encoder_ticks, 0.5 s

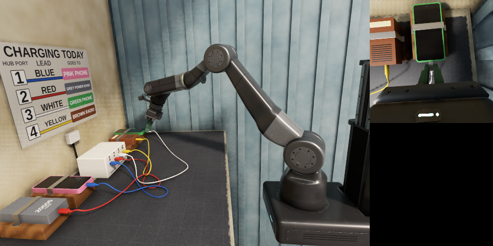R joints 23 49 51 11 57 -28, 714 -313 58, 42 -1 -91, 1 -100 1, 11. Torso joints 334. Base. Camera 329 733 371, 17 -95 -26, -99 -16 -7
2313,2602,2628,2172,2699,1731,11,334,0,0,2048

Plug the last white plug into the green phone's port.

2314,2600,2632,2176,2696,1729,26,333,0,0,2048
